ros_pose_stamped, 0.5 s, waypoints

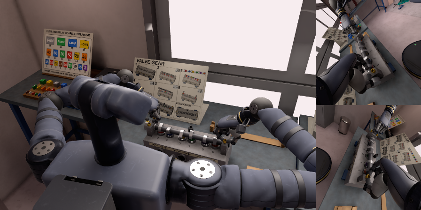R 404 -279 159, 0 0 -100, 43 90 0, 2, tips 17 34 106, 18 58 108, 6 45 63, -10 43 56, -22 42 51. L 474 39 164, 0 0 -100, 18 98 0, 5, tips 17 -32 106, 18 -62 108, 6 -43 74, -10 -40 66, -22 -39 60. Base. Camera -350 -263 874, 78 25 -58, 25 -97 -8
right_pose: {position: {x: 0.4037, y: -0.2793, z: 0.1594}, orientation: {x: -0.219, y: -0.976, z: 0.000, w: 0.001}}
right_gripper: {position: 0.0024}
right_thumb: {thumb_x: 0.0174, thumb_y: 0.0340, thumb_z: 0.1059}
right_index: {index_x: 0.0183, index_y: 0.0576, index_z: 0.1080}
right_middle: {middle_x: 0.0064, middle_y: 0.0452, middle_z: 0.0628}
right_ring: {ring_x: -0.0100, ring_y: 0.0430, ring_z: 0.0559}
right_little: {little_x: -0.0218, little_y: 0.0415, little_z: 0.0511}
left_pose: {position: {x: 0.4742, y: 0.0393, z: 0.1636}, orientation: {x: 0.088, y: 0.996, z: 0.000, w: 0.002}}
left_gripper: {position: 0.0052}
left_thumb: {thumb_x: 0.0173, thumb_y: -0.0322, thumb_z: 0.1064}
left_index: {index_x: 0.0180, index_y: -0.0615, index_z: 0.1083}
left_middle: {middle_x: 0.0064, middle_y: -0.0433, middle_z: 0.0740}
left_ring: {ring_x: -0.0098, ring_y: -0.0405, ring_z: 0.0658}
left_little: {little_x: -0.0216, little_y: -0.0393, little_z: 0.0597}
base: {forward: 0.0000, left: 0.0000, turn_left: 0.000}

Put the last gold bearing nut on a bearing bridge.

right_pose: {position: {x: 0.4041, y: -0.2797, z: 0.1496}, orientation: {x: -0.219, y: -0.976, z: 0.000, w: 0.000}}
right_gripper: {position: 0.0000}
right_thumb: {thumb_x: 0.0174, thumb_y: 0.0352, thumb_z: 0.1055}
right_index: {index_x: 0.0184, index_y: 0.0564, index_z: 0.1076}
right_middle: {middle_x: 0.0064, middle_y: 0.0444, middle_z: 0.0625}
right_ring: {ring_x: -0.0101, ring_y: 0.0432, ring_z: 0.0558}
right_little: {little_x: -0.0213, little_y: 0.0411, little_z: 0.0514}
left_pose: {position: {x: 0.4743, y: 0.0390, z: 0.1635}, orientation: {x: 0.088, y: 0.996, z: 0.000, w: 0.001}}
left_gripper: {position: 0.0053}
left_thumb: {thumb_x: 0.0173, thumb_y: -0.0320, thumb_z: 0.1066}
left_index: {index_x: 0.0180, index_y: -0.0612, index_z: 0.1083}
left_middle: {middle_x: 0.0064, middle_y: -0.0434, middle_z: 0.0742}
left_ring: {ring_x: -0.0098, ring_y: -0.0405, ring_z: 0.0659}
left_little: {little_x: -0.0214, little_y: -0.0393, little_z: 0.0597}
